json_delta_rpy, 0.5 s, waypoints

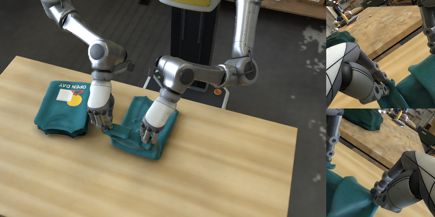R 780 -69 982, 17 13 -98, 98 8 18, 0, tips 17 42 135, 26 55 136, 6 57 135, -11 51 132. L 783 68 981, 15 -15 -98, -97 14 -17, 0, tips 17 -43 135, 26 -57 137, 7 -59 136, -11 -51 131. Base. Camera 1320 298 1908, -57 -19 -80, -31 95 0

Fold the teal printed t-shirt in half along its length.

{"right": {"position": {"x": 0.4, "y": -0.5, "z": -0.1}, "thumb": {"thumb_x": 5.9, "thumb_y": 40.6, "thumb_z": -22.0}, "index": {"index_x": -7.0, "index_y": -24.8, "index_z": -12.7}, "middle": {"middle_x": 0.0, "middle_y": -12.1, "middle_z": -7.0}, "ring": {"ring_x": 0.0, "ring_y": 0.8, "ring_z": -0.2}}, "left": {"position": {"x": 0.1, "y": 0.0, "z": -0.2}, "rotation": {"roll": 0.0, "pitch": -0.1, "yaw": 0.0}, "thumb": {"thumb_x": 5.7, "thumb_y": -40.2, "thumb_z": -21.9}, "index": {"index_x": -7.6, "index_y": 26.7, "index_z": -13.3}, "middle": {"middle_x": -1.5, "middle_y": 12.9, "middle_z": -7.0}, "ring": {"ring_x": 0.0, "ring_y": -0.5, "ring_z": -0.2}}}
